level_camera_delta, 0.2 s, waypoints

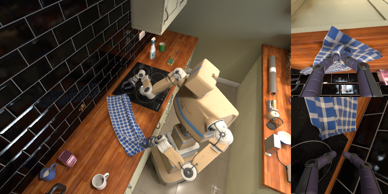R -182 1184 1110, -73 67 -13, -66 -74 -11, 15, tips 0 -16 146, 0 16 147. L 18 1218 543, -54 79 29, -47 1 -88, 0, tips 0 9 147, 0 -6 148. Camera 2165, 2 77 64, 100 -3 0

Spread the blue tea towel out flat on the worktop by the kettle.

R500500500500500500501i500500500 L505494500t500472483i500538473
